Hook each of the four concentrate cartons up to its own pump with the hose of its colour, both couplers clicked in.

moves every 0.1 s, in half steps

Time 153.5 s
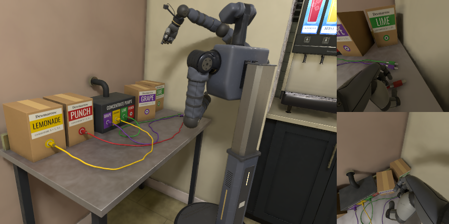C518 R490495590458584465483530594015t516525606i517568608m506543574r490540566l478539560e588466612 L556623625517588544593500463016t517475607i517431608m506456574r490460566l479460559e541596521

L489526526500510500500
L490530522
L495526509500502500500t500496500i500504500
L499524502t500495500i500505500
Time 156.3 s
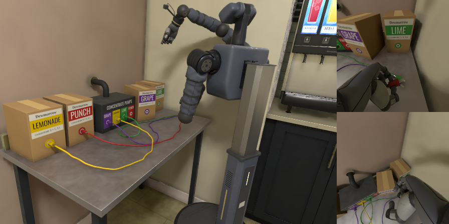C518 R490495590458584465483530594015t516525606i517568608m506543574r490540566l478539560e588466612 L542603628518585550598486487005t518468607i518441607m506455562r490457556l478458551e533593531

L424434474505470480500t503480487i504518490e491498508
L419444466504470482500t503478486i504520488e488500498
L415454457504470482500e487500494
L416466448503472484500e486502485
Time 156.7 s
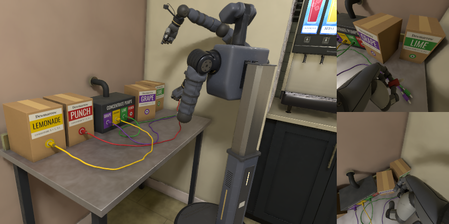C518 R490495590458584465483530594015t516525606i517568608m506543574r490540566l478539560e588466612 L526592622519581556596474505005t518467606i518441607m506455562r490457556l478458551e531593531

L417476440503472486500e484504478
L418486436501470485500e486504474
L419494434501470485500e487504470
L421502435500470487500e490506467
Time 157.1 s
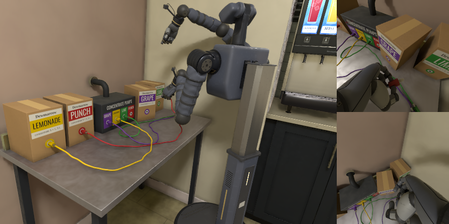C518 R490495590458584465482530594015t516525606i517568608m506543574r490540566l478539560e588466612 L506587608515577562588461528005t518467606i518440607m506455562r490457556l478458551e528594525

L421512433500470487500t503480487i504519489e487506464
L421522433500468487500t502484490i503515492m500500499r500499499l500500499e468502451
L422528438500466487500t502489493i502511495m500499498r500499498e450496441
L426538443500466487500t501491494i501509496m500500499r500500499e467496447
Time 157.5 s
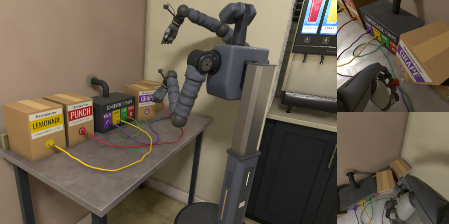C518 R490495590458584465483530594015t516525606i517568608m506543574r490540566l478539560e588466612 L491590595508576565577454545005t518467606i518440607m506455562r490456556l478458550e521594515

L431546449500466487500e491500459
L435552455500466487500i502510496m500500501l500500501e499502466
L438556460500466487500e494498466
L440562465502466488500e498498474
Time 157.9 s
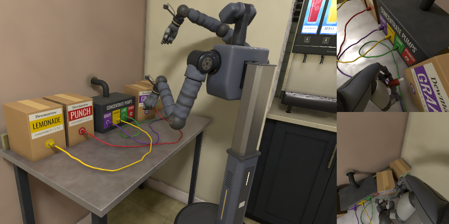C518 R490495590458584465483530594015t516525606i517568608m506543574r490540566l478539560e588466612 L473602583498575566555446563005t518467606i518439608m506455562r490457555l478458550e519594507

L443564468501466490500t501489493i502513494m500500501r500500501e506502487
L452552480501472492500t501486492i502515492
L463538490502482494500t501484491i503517491
L478520497501490496500t502482489i502519489
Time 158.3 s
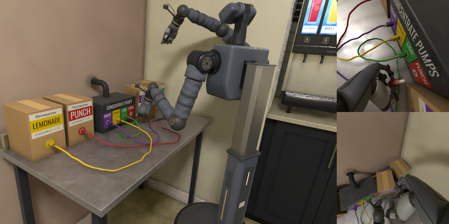C518 R490495590458584465483530594015t516525606i517568608m506543574r490540566l478539560e588466612 L462614579490574566538441572005t517467606i523440608m506455563r490457556l478458551e520595506

L492508499t503486492i498514492m500500499r499500499
Lt504490494i500510495l501500499
Lt503491495i502509496
hold
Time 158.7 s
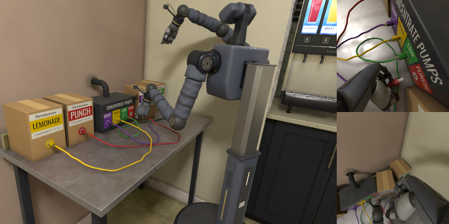C518 R490495590458584465483530594015t516525606i517568608m506543574r490540566l478539560e588466612 L461615579489574566536441572005t519467606i518440608m506455562r489457555l478458550e520595506

Lt501491495m500500501
hold
L499500502
L489504507499508497500
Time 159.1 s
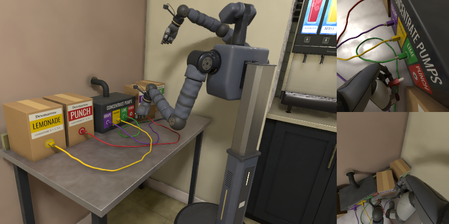C518 R490495590458584465483530594015t516525606i517568608m506543574r490540566l478539560e588466612 L461615579490575566536441572006t519468606i519440608m506455563r489457555l478458550e520595506

L477510513497516495500
L470512515497516495500
L471510516497514497500
L477506513499508497500
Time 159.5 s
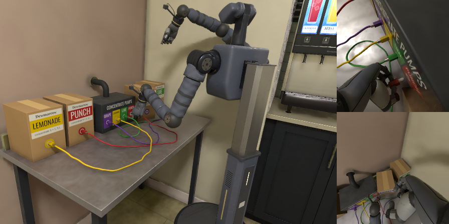C518 R490495590458584465483530594015t516525606i517568608m506543574r490540566l478539560e588466612 L455617582500576565542441569006t519468606i519440608m506455563r489457555l478458550e514593509

L482502511
L484500509
L486498510498498499500
L487498508
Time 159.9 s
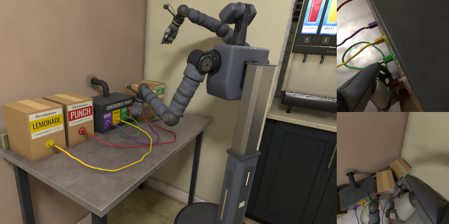C518 R490495590458584465483530594015t516525606i517568608m506543574r490540566l478539560e588466612 L452617584500576564541441570006t518467606i519440608m506455563r489457555l478458550e511592512

L487498508498498499500t501490494i502511495r500500501l500500501
L489500507500498500500t502487493i502513493
Lt502485492i502516492
L497500503t502483490i502517490
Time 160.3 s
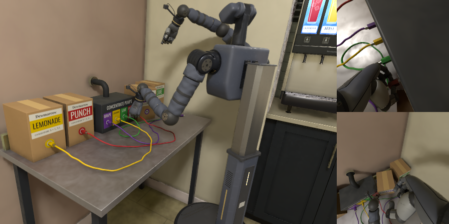C518 R490495590458584465483530594015t516525606i517568608m506543574r490540566l478539560e588466612 L450618585499577564541441570005t518467606i519440607m506455563r490457556l478458551e510591513

Lt503481488i503519489
Lt503479487i504520488
L497500503
L488498511499498497500
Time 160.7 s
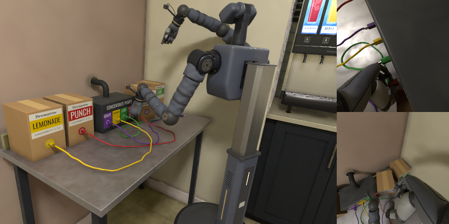C518 R490495590458584465482530594015t516525606i517568608m506543574r490540566l478539560e588466612 L450617585499577564541441570005t517467606i519440607m506455563r490457556l478458551e510591513

L479496518499496497500i504521487
L477496518e480490516
L483498513500498500500
hold
